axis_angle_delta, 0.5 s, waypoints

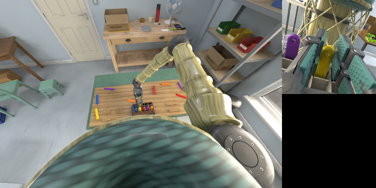R 480 -106 150, -99 12 0, 12 99 5, 21. Base. Head -15 57. Camera 119 -19 855, 53 -14 -83, -26 -97 0

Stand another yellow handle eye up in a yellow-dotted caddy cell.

position: 0.0 0.0 -0.9; rotation: -0.10 -0.99 0.10 0.2; gripper: 0.0
base: 0.0 0.0 0.0
